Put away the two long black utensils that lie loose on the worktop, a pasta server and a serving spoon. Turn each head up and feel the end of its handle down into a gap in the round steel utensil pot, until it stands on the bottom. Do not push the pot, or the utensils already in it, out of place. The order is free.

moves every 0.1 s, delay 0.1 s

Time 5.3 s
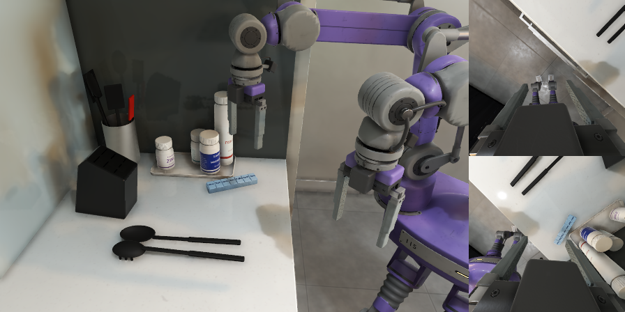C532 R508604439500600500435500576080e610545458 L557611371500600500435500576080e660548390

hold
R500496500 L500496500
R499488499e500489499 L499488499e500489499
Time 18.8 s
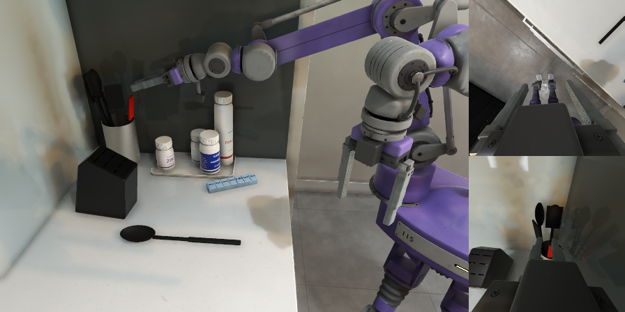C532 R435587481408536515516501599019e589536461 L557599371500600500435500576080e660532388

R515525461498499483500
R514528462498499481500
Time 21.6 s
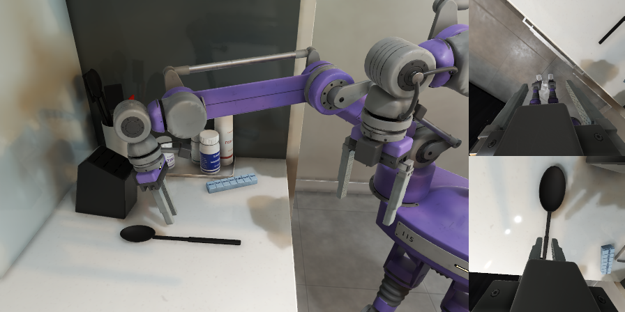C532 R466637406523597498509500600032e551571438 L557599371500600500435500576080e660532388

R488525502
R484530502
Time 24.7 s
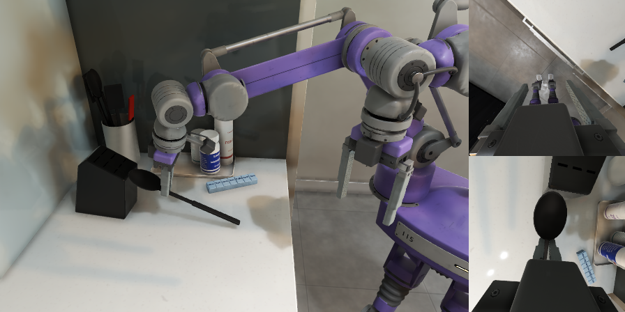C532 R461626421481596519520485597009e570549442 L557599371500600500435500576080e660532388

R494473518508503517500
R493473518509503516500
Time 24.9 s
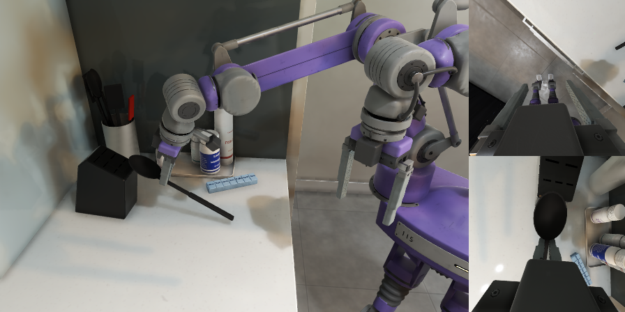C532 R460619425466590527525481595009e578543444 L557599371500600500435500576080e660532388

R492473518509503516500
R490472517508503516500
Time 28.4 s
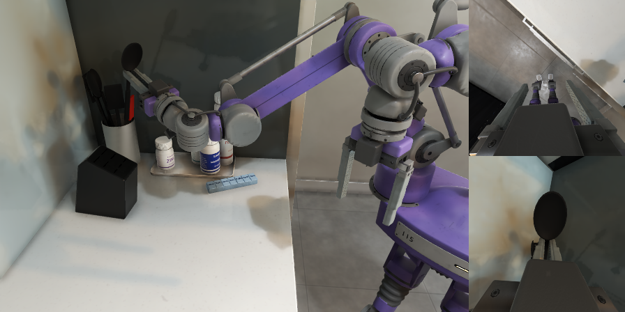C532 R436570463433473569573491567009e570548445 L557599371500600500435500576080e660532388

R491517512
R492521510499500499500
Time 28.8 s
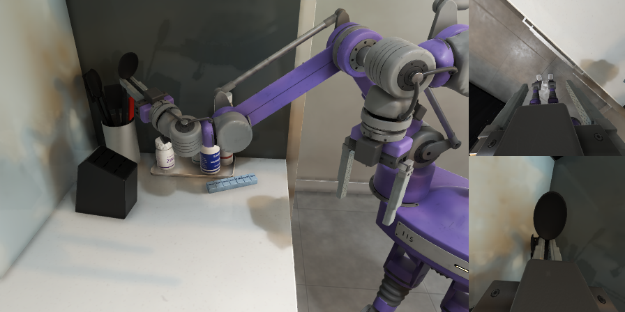C532 R433577468433474569573491567009e566551446 L557599371500600500435500576080e660532388

R492529513499501500500
R491529513499502500500
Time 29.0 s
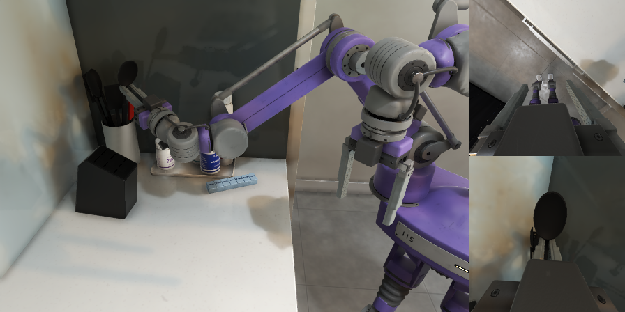C532 R431583471434474570574491567009e563554446 L557599371500600500435500576080e660532388

R491529513
R492530513499501500500
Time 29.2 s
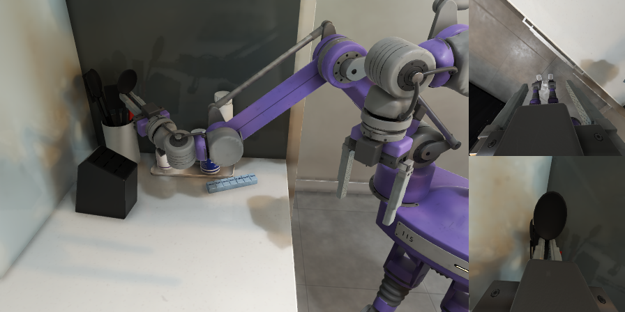C532 R429589473435475571575492566009e559557446 L557599371500600500435500576080e660532388

R492529513499501499500
R493526511499501499500
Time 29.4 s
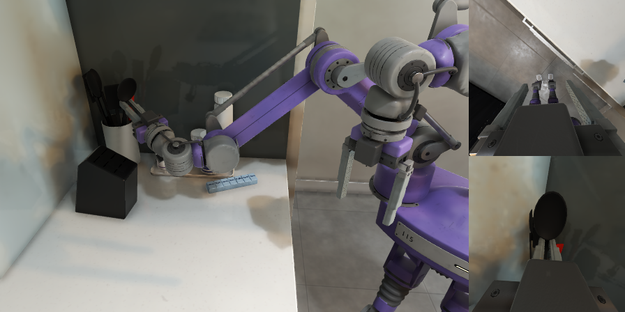C532 R428596476435475572575492565009e556561447 L557599371500600500435500576080e660532388

R494522510499501500500
R495518508499501500500
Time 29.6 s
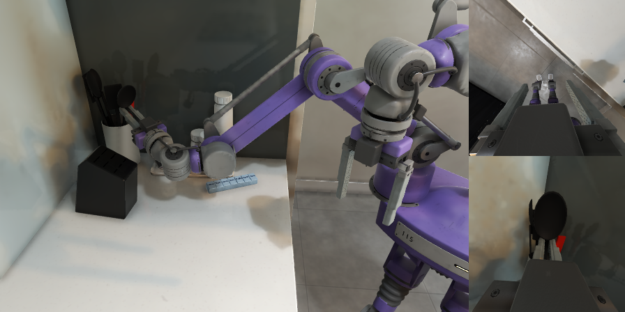C532 R426601478436476573576492565009e553565447 L557599371500600500435500576080e660532388

R495514507
R497511505
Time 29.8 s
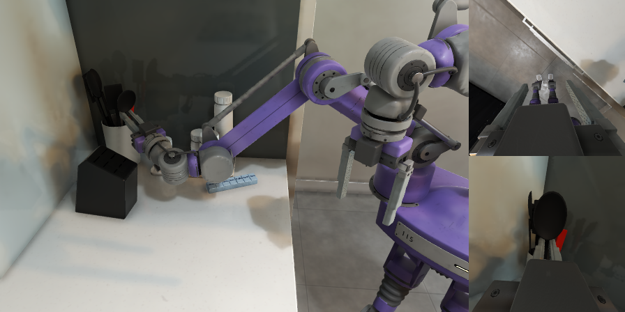C532 R425606481436476573576493564009e550569448 L557599371500600500435500576080e660532388

R498509504
R498507502
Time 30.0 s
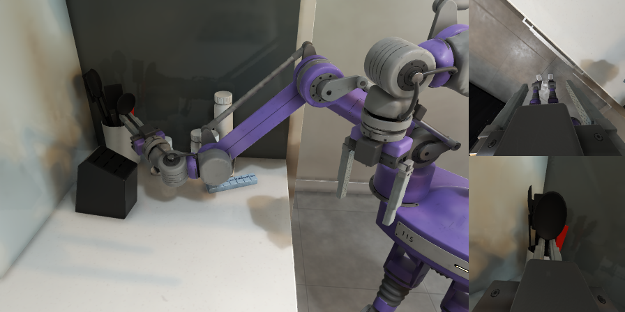C532 R424607481436476573576493564009e549570448 L557599371500600500435500576080e660532388

R499505501
R499503501499501500500
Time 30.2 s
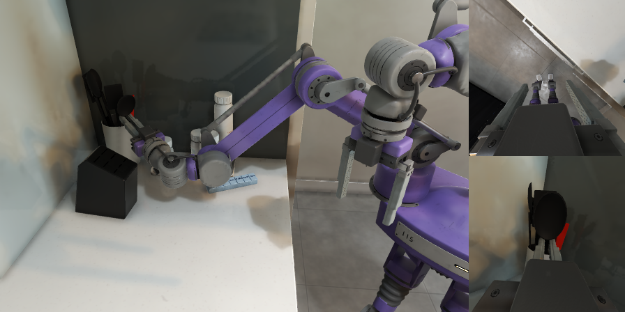C532 R424608482436475573576492564009e548571448 L557599371500600500435500576080e660532388

R499502501
hold
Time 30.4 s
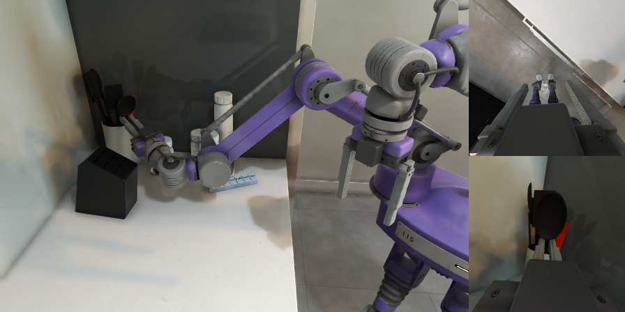C532 R424608482437475574577493563009e548571448 L558599371500600500435500576080e660532388

hold
R500501501499500499515
R500500500
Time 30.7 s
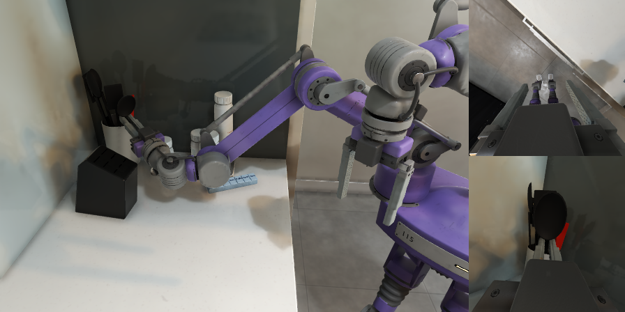C532 R424608482437475574577493564009e548571448 L557599371500600500435500576080e660532388

hold
R500499500500500500500
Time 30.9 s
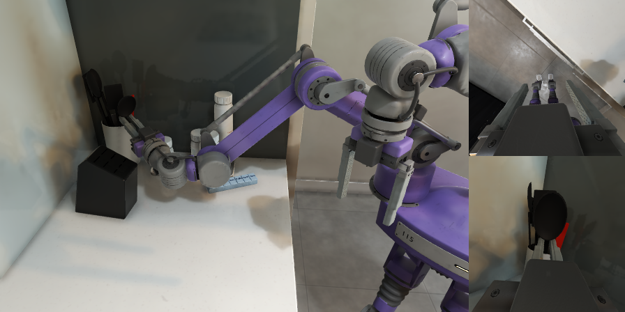C532 R424609482437476574577493564024e548571448 L557599371500600500435500576080e660532388

R500499500
hold
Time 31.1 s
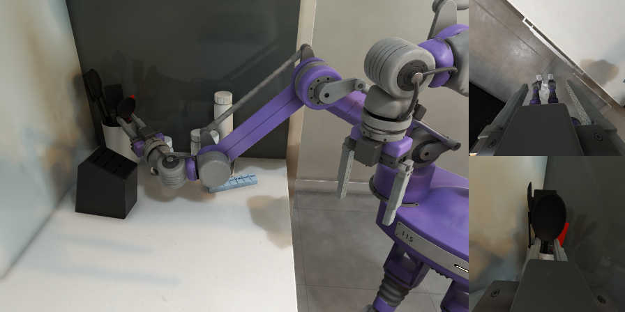C532 R424608482437476574577493564024e548571448 L557599371500600500435500576080e660532388

hold
hold
R502501497
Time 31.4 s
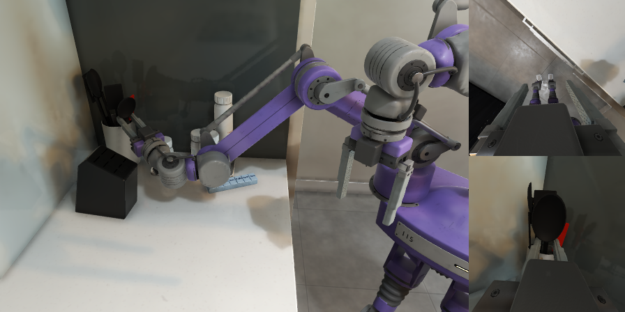C532 R424608482437476574577493564024e548571448 L557599371500600500435500576080e660532388

R505501494
R510501488
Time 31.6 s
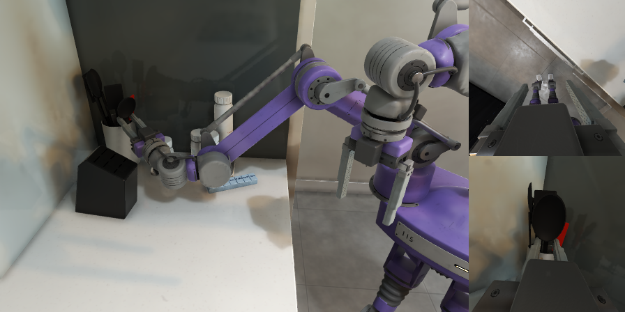C532 R424609481437476574577493564024e548571448 L557599371500600500435500576080e660532388

R515502483499500499500
R521501476495500496500
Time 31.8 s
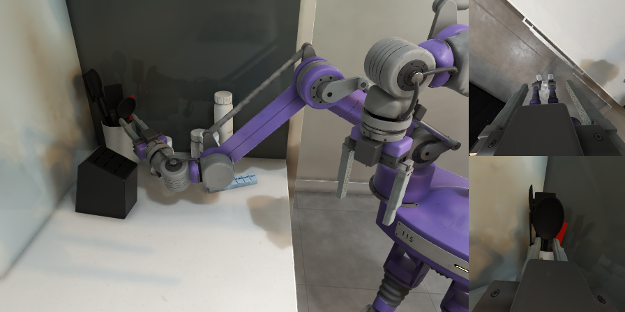C532 R428609477437477574577493564024e550569446 L557599371500600500435500576080e660532388

R527498471492500493500
R531491471490500491500
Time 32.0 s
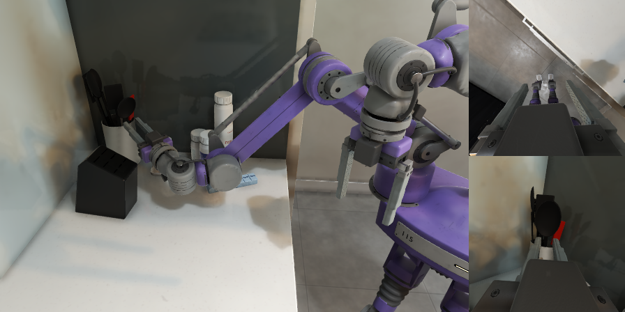C532 R432609472436482574576493564024e552567444 L557599371500600500435500576080e660532388

R532485475489500491500
R531480480489500491500
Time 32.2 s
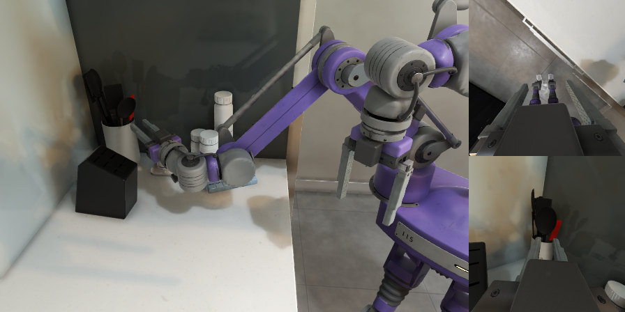C532 R440606465435495575576493565024e563555442 L557599371500600500435500576080e660532388

R528480484490500491500
R520484489493500493500
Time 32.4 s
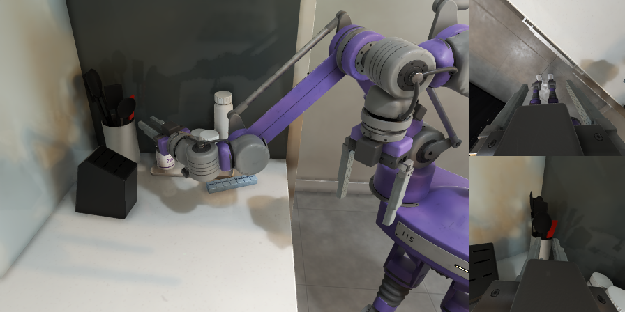C532 R445602462434503575575493566024e567551442 L557599371500600500435500576080e660532388

R513490493495501496500
R505496497
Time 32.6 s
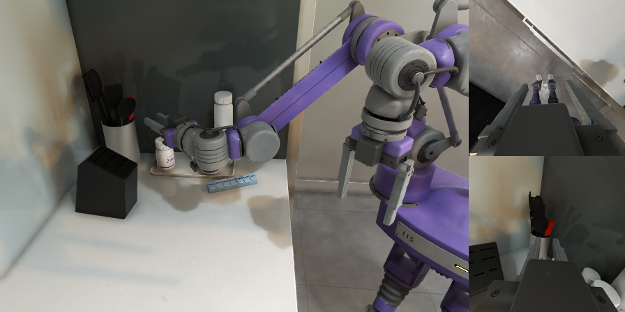C532 R449599460435509575575492566024e573546443 L558599371500600500435500576080e660532388

hold
R500500500
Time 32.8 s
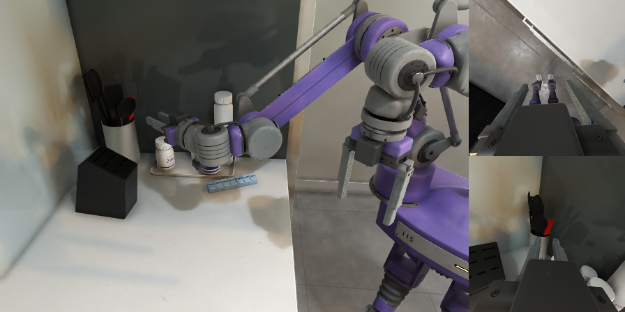C532 R450599460435511576575493565024e575545443 L557599371500600500435500576080e660532388

hold
hold
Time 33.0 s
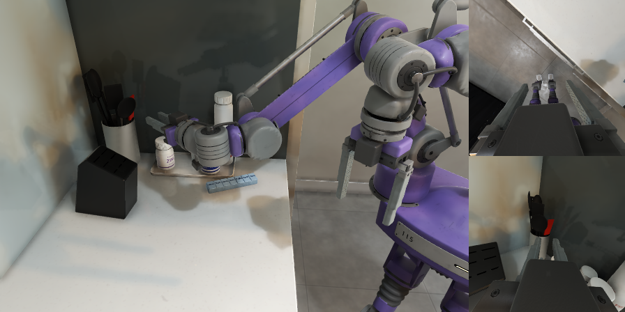C532 R450598460435511576575493565024e575545443 L557599371500600500435500576080e660532388

hold
hold
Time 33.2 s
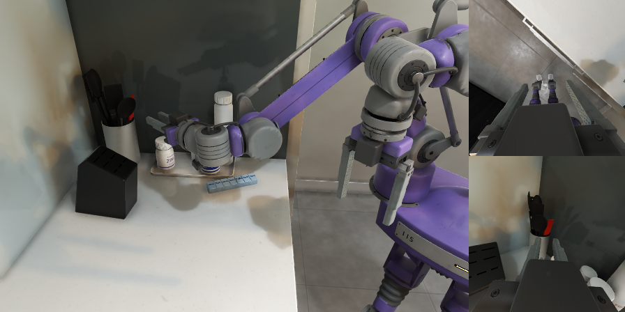C532 R450598460435511576575493565024e575545443 L557599371500600500435500576080e660532388

hold
hold
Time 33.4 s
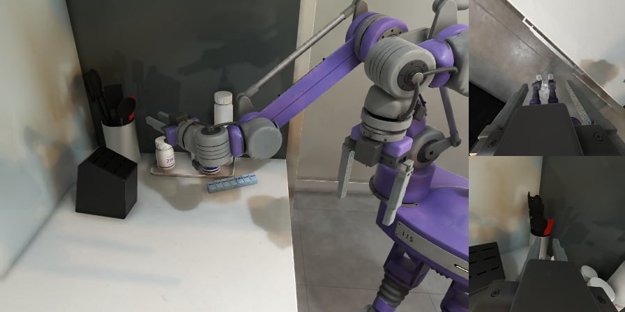C532 R450598460435511576575493565024e575545443 L557599371500600500435500576080e660532388

hold
hold
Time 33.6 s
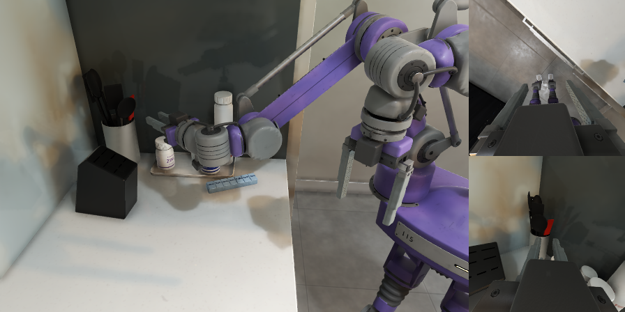C532 R450598460435511576575493565024e575545443 L557599371500600500435500576080e660532388

hold
hold
